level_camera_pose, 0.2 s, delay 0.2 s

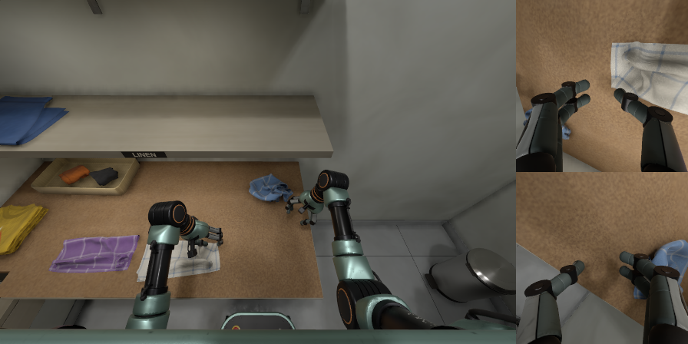R 154 705 364, -34 94 -1, -67 -24 70, 50, tips 0 -34 145, 12 33 146, -12 33 146. L -165 687 253, 30 95 4, -94 31 -13, 34, tips 0 26 146, 12 -26 147, -12 -25 146. Base. Head 0 50. Camera 1593, 0 77 64, 100 0 0
R539676341466594499433476570050t500500500i500500500m500500500 L459672313530595504406531487034t500500500i500500500m500500500 B500500500 E500500

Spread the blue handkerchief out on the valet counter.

R532678352460592503455478587050 Li500499500m500499500
